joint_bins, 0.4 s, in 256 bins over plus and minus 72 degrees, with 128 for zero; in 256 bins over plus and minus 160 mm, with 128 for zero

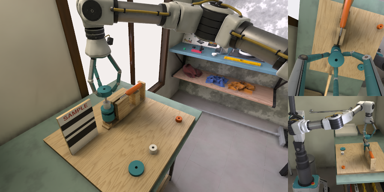R joints 106 20 -91 75 100 -96 -112, 694 -71 211, 0 0 -100, -97 22 0, 51, tips 0 -31 199, 28 16 199, -28 16 199. Torso joints 298. Base. Camera 246 249 554, 50 -65 -57, -79 -62 1

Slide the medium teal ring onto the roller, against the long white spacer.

126 129 126 131 126 132 129 52 128 128 128 128 128 128 128 128 128 125 128 128 128
